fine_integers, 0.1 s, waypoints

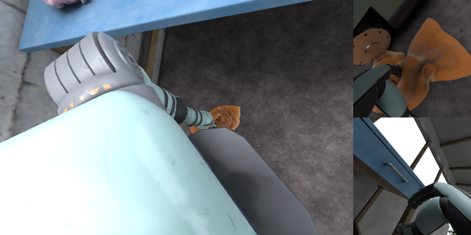R 544 -271 601, 77 38 -52, 56 0 83, 40, tips 12 13 104, 18 66 105, 4 66 105. L 153 333 80, 3 71 -70, -2 70 71, 81, tips 13 24 95, 18 -103 96, 3 -104 96. Base. Head 57 63. Camera 273 52 1019, -25 38 -89, 72 -54 -44
54390,-27084,60090,15338,18825,12438,4019,1213,1311,10426,1772,6565,10527,368,6614,10522,15290,33270,8034,-113,28630,12048,8060,1265,2394,9525,1793,-10275,9607,323,-10426,9634,0,0,0,9995,11007

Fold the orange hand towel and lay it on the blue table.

54396,-27119,60125,15335,18830,12398,4014,1226,1286,10427,1769,6584,10528,371,6622,10519,15290,33270,7834,-90,28653,12006,8060,1265,1694,9925,1793,-9575,10007,323,-9826,9934,97,-26,-2,9969,10989
